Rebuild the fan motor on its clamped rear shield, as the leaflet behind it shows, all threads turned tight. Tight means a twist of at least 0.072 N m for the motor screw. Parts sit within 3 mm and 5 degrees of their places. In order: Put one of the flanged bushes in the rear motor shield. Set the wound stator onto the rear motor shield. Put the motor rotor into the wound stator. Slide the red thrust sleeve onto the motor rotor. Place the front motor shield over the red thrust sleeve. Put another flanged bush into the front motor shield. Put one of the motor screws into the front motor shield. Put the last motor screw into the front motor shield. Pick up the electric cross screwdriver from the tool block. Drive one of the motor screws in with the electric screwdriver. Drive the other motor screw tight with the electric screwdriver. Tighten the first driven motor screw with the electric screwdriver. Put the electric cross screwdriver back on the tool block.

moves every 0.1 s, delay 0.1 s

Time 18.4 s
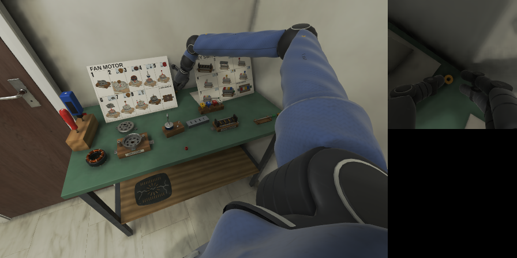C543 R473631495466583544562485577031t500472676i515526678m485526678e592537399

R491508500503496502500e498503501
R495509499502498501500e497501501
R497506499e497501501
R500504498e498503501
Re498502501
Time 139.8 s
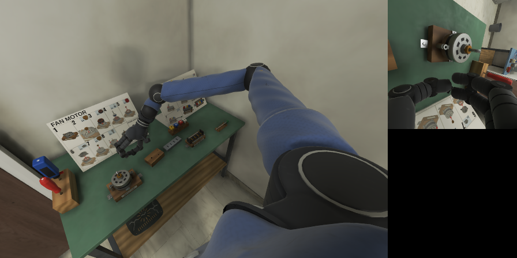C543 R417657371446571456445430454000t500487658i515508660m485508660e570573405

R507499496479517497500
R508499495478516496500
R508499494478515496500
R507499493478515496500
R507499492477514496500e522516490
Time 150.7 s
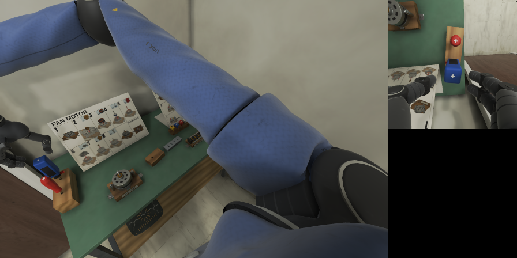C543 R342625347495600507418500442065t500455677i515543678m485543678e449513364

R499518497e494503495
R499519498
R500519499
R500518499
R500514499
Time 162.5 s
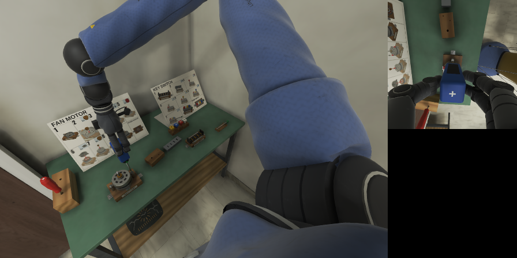C543 R423623356495600494569499428035t500471676i515529678m485529678e521489392

hold
hold
R500503498
hold
hold
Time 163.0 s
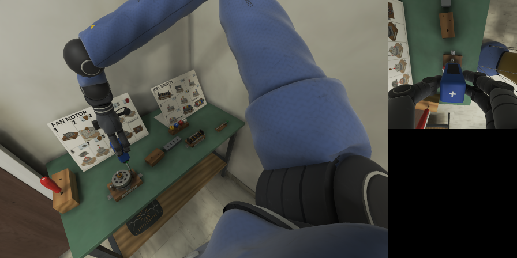C543 R423623356495600494569499428035t500471676i515529678m485529678e520489392

hold
R500503499
hold
hold
R500503498
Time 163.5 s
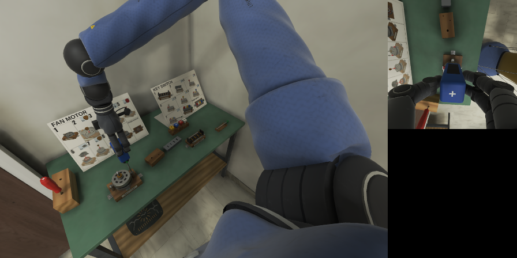C543 R423623356495600494569499428035t500471676i515529678m485529678e520490392

hold
R500503498
hold
hold
hold
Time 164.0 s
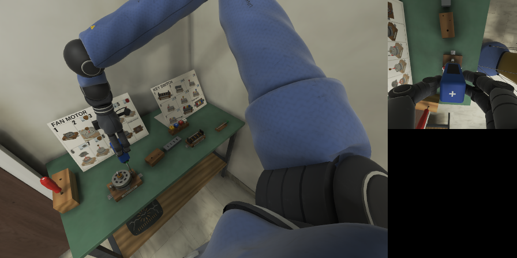C543 R423623356495600494569499428035t500471676i515529678m485529678e520490392

R500503498
hold
hold
hold
hold
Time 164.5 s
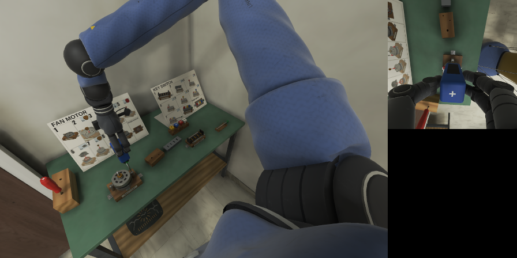C543 R423623356495600494569499428035t500471676i515529678m485529678e520490392

Rt500530488i500473490
hold
R500502498
hold
R500503499
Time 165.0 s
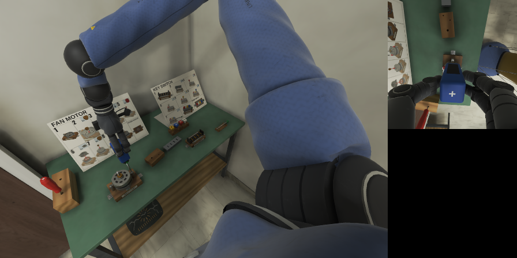C543 R423623356495600494569499428035t500471676i515529678m485529678e520490392

hold
hold
hold
hold
hold
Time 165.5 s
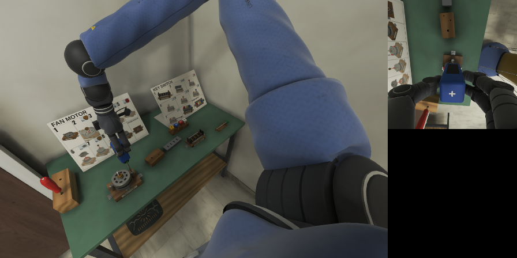C543 R423624356495600494570499429035t500471676i515528678m485529678e520490392

hold
R500503497
hold
hold
R500504498500502499500
hold
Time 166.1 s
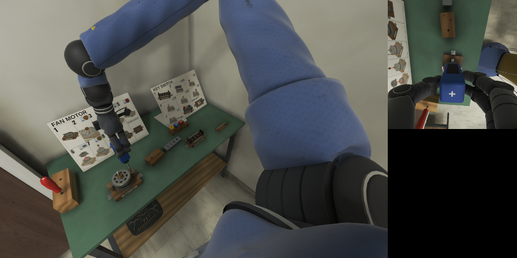C543 R423624356495600494570500429035t500471676i515528678m485529677e520490392

hold
R500501498500500500500
R500499498500498500500
R500498498500497500500
R500496498500497500500
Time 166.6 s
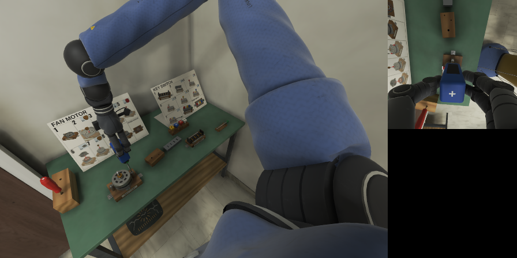C543 R423623356495600494572499431035t500471676i515529678m485529678e520490392

R500491498
R500485497e503492496
R499484492e501491495
R497486486e496493495
R494491477500501499500e489496496
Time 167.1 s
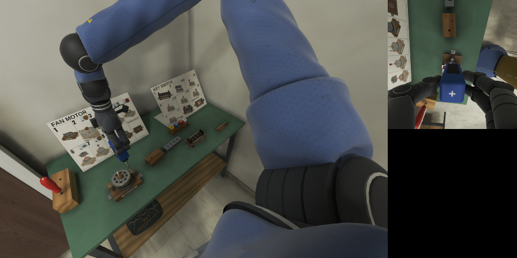C543 R423618354495600494573499432035t500471676i515529678m485529678e521485389

R492496470500502499500e482499495
R487499469500503500500e479501495
R482498473e478501495
R479498481500502500500e477502495
R477498487500502500500e477503495
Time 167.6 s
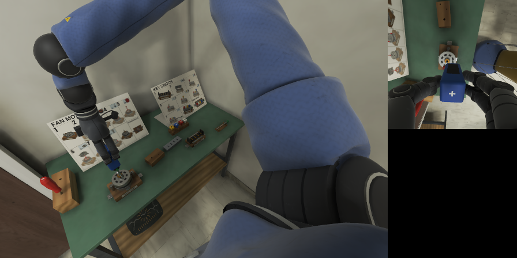C543 R416617341495600494571499430035t500471676i515529678m485529678e508484386

R476499492500502500500e479504495
R477499494e481504496
R481500495500501500500e484505497
R487501496e490505499
R494501497e496504501
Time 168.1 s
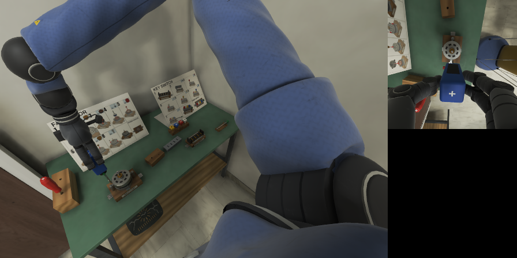C543 R405618338496600494569498428035t500471676i515529678m485529678e499486383

R499499498500500501500e501502502
hold
hold
hold
R499503498501500501500
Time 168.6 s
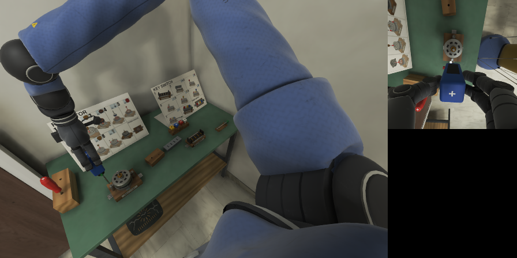C543 R404618338495600494569499428035t500471676i515529678m485529678e498486383

R499508498
R499509498
R500507498
R500506498
R500505499
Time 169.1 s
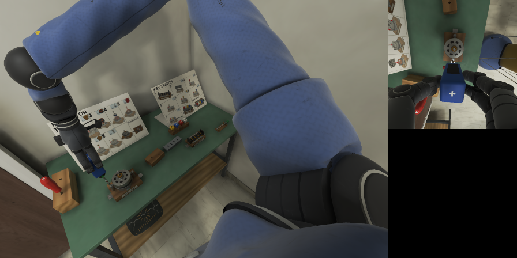C543 R404623338494600495569500428035t500471676i515529678m485529677e497489384

hold
R501505499
hold
Rt500531487i500475492
hold
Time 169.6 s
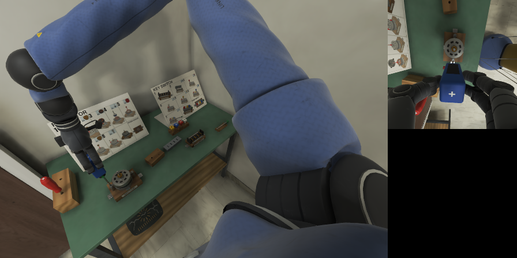C543 R404623338494600495569500428035t500471676i515528677m485529677e497489385

hold
hold
hold
hold
hold
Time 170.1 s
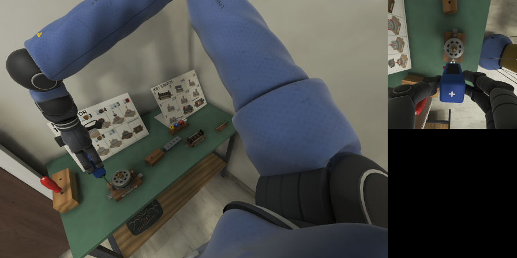C543 R404623338494600495569500428035t500471676i515528678m485529677e497489385

hold
hold
hold
hold
R500503498
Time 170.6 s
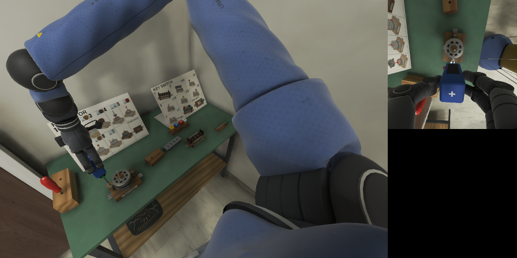C543 R404623338494600495569500428035t500471676i515528678m485529677e497489385

hold
hold
hold
hold
hold
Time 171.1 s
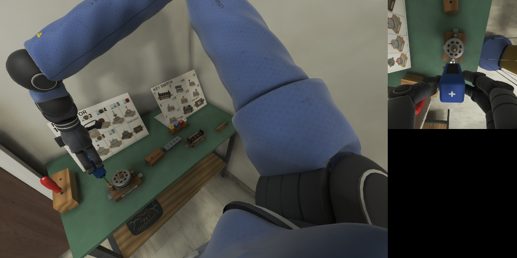C543 R404623338494600495571500429035t500471676i515528677m485529677e496489385

hold
R501504499
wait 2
R500501499500501500500
R500499499500499500500
R500498499500498500500
R501497499501498500500
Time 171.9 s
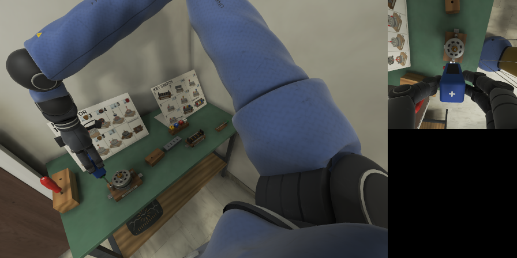C543 R404623338495600494573500432035t500471676i515528678m485529677e497489384

hold
R500494498
R499488498500501501500e505495499
R496481499500502501500e505491497
R488481500500506500500e498493495
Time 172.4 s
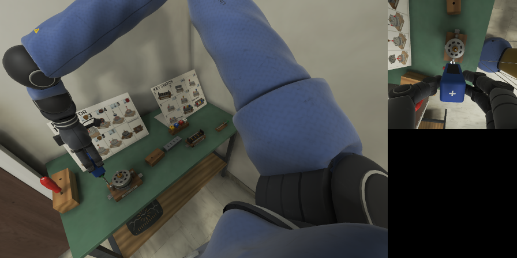C543 R404620338494600495574501432035t500471676i515529678m485529677e498487383

R478483501500511500500e489497493
R471484501500516500500
R470485502500518500500
R473488502501518500500
R476490501501518500500
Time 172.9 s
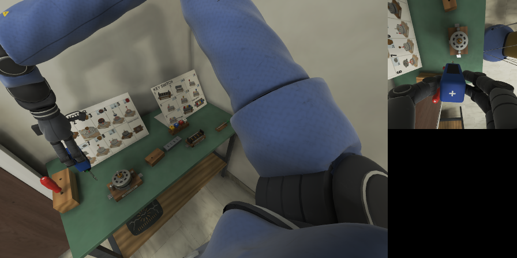C543 R390612340493600496552500414035t500471676i515529678m485529677e491485379

R478492500500519500500
R479494501500519501500
R480496501501519501500e485505495
R482496500501518500500e484504494
R482496500500518500500e485506495
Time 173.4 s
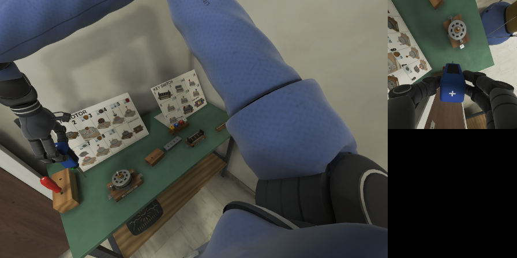C543 R379610341493600499519500402035t500471676i515529678m485529677e483487376

R482497500500518500500e485508496
R483498501501519500500e485508495
R483498500501519500500e485508495
R483499499500518501500e485509495
R483498500500518501500
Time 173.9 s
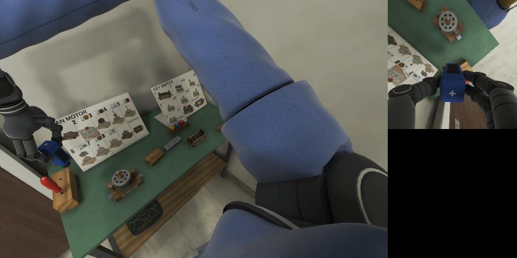C543 R370609343493600501485500401035t500471676i515529678m485529677e475490374

R483498501501518500500
R482499500501519500500
R481500500500519500500
R480501500500518500500
R479502501501518500500
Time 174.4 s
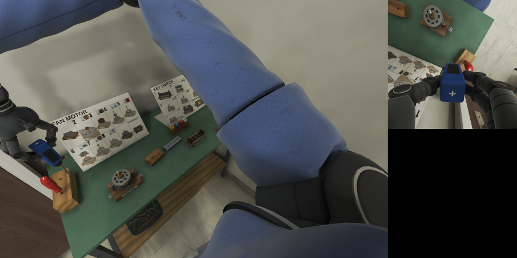C543 R360610344494600503452500412035t500471676i515529678m485529677e466495370

R478504501501518500500
R475506501501518501500e476513487
R473507501501518501500e474507481
R473508501500516500500e474502477
R475507501500514500500e476506480
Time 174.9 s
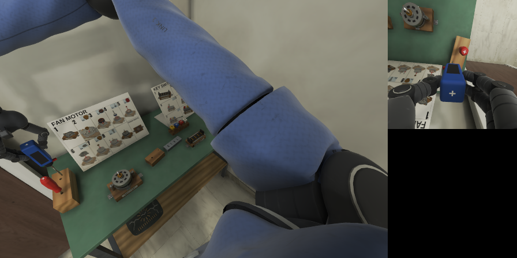C543 R347615346496600506426501433035t500471676i515529678m485529677e454499362

R480506501501511501500e481511487
R486507501501507501500e486513492
R493507500e491510496
R498506499500501501500
hold
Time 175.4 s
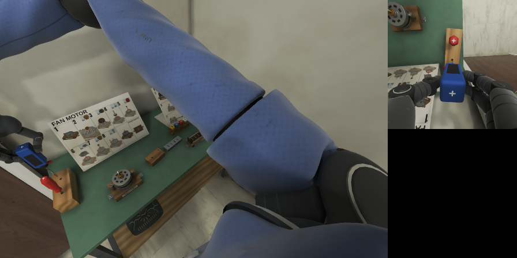C543 R340619347496600506419500442035t500471676i515529678m485529677e448503358

Ri500474490m500475492
hold
R500498499
hold
hold
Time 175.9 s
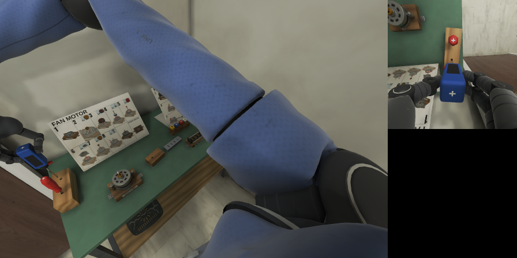C543 R340620347496600506419500442035t500471676i515529678m485529678e448504358

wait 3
R503503499
R505509500
R504512500
R502513499
R501517498
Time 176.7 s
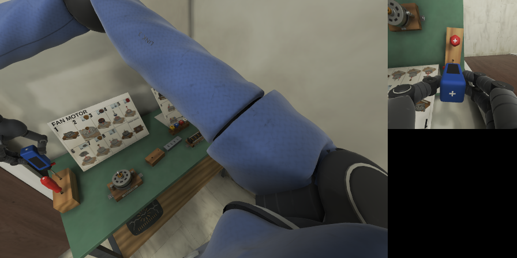C543 R342624347496600506419500442035t500471676i515529678m485529678e448507360

R500520498
R500522498
R500522498e493516500
R501517499e494512499
R501511499e495510499
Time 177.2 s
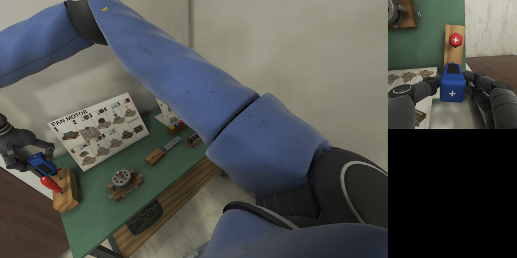C543 R342636347496600506419500442035t500471676i515529678m485529678e447514361

R501505498e496507499
hold
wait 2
R500498499t500516495i500486496m500487497
Rt500500499i500499500m500499500
Rt500499500i500501500m500501500
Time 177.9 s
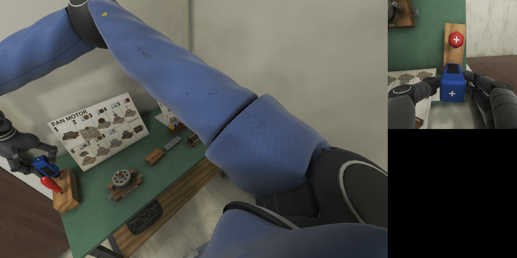C543 R342639347495600506419500442036t500470676i515529678m485529678e446515362

Rt500498500i500503500m500503500
Rt500498500i500504500m500504500
Rt500493500i500508500m500508500
Rt500485500i500515500m500515500
Rt500485500i500514500m500514500
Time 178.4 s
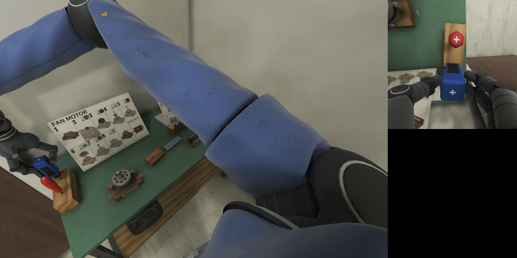C543 R342638347496600506419500442050t500463677i515536678m485536678e446514362

hold
hold
hold
hold
R500495499
R500488499
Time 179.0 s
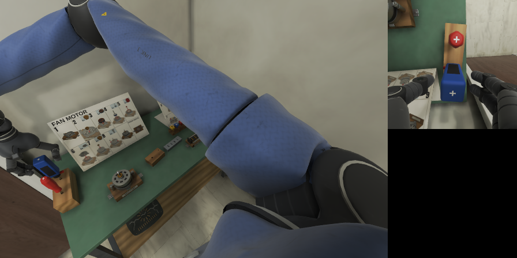C543 R342638347496600506419500442075t500451676i515548678m485548678e446514361

R500481498
R501477498
R503476498500500501500
R507476497501500503500
R513479495503500507500
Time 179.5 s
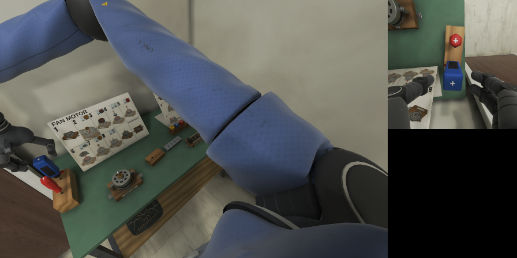C543 R342628347494600507419499442075t500451676i515548678m485548678e451508363

R519484492505500512500e532485523
R522487491506500516500e538486527
R522490491506500517500
R523491491506500517500
R526490489506500516500
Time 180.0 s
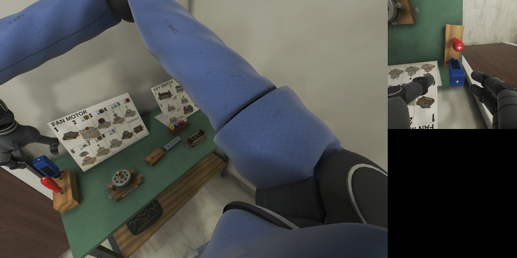C543 R352621343470594517421485441075t500451676i515548678m485548678e469501375

R531488486504500512500
R535486484501500504500e525487509
R532486486
R523489489
R513494493
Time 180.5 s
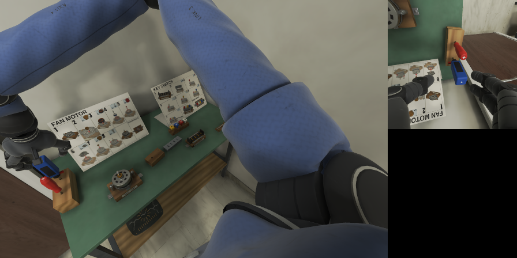C543 R367614337457588521423477440075t500451676i515548678m485548678e481494380

hold
hold
hold
hold
hold
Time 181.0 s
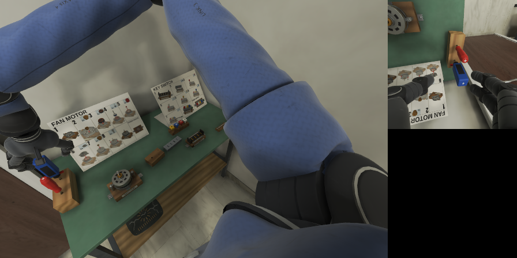C543 R370614336458589521423478440075t500451676i515548678m485548678e482494380

hold
R500499498
hold
hold
hold
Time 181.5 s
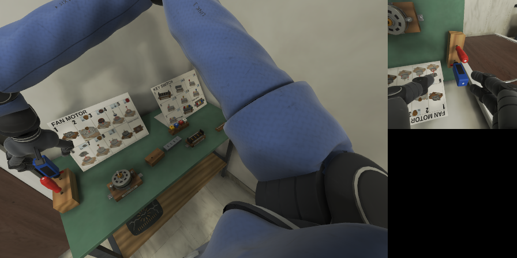C543 R370613336458589521423478440075t500451676i515548678m485548678e482494380

hold
hold
hold
hold
hold
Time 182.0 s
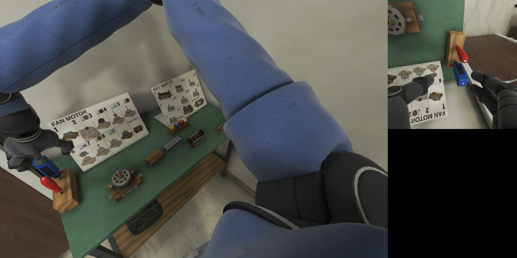C543 R370614336458589521423478440075t500451676i515548678m485548678e482494380

done
